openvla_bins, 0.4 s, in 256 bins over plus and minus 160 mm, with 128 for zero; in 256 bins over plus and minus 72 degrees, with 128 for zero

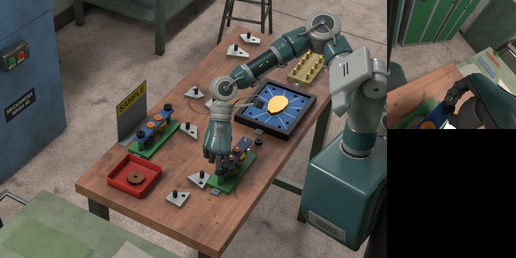R 81 106 1827, -3 77 64, -11 63 -77, 14, tips 4 33 123, 25 61 125, 7 64 125, -10 43 56, -22 41 51. Base. Camera 1347, 3 -76 -65

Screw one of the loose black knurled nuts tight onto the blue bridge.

128 128 129 128 129 128 50 114 109 134 131 139 131 129 139 132 128 128 128 128 128 128 128 128 128
